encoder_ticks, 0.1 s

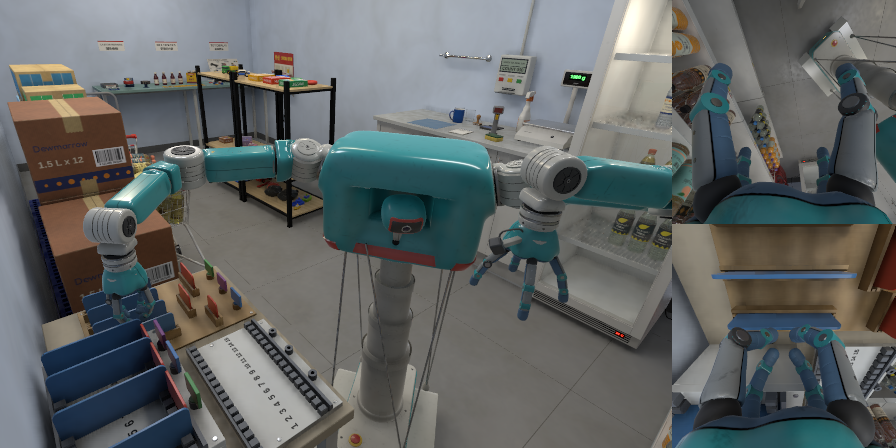R joints 66 74 -65 73 93 -85 -87, 514 -493 928, 0 1 -100, -19 98 1, 22, tips 0 -18 123, 17 0 123, 0 17 123, -17 0 123. L joints 92 72 -64 116 -70 98 -24, 389 251 1091, 0 0 -100, 0 -100 0, 126, tips 0 73 123, 73 0 123, 0 -73 123, -73 0 123. Torso joints 433. Base. Camera 1020 93 1485, -86 -24 -45, -29 96 3
2802,2886,1309,2883,3105,1079,1055,22,0,-18,123,17,0,123,0,17,123,-17,0,123,3099,2869,1319,3367,1255,3161,1778,126,0,73,123,73,0,123,0,-73,123,-73,0,123,433,0,0,2048

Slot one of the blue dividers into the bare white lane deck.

2772,2882,1308,2883,3097,1108,1045,22,0,-18,123,18,0,124,0,18,123,-18,0,124,3099,2870,1319,3367,1255,3161,1778,126,0,73,123,73,0,123,0,-73,123,-73,0,123,433,0,0,2048
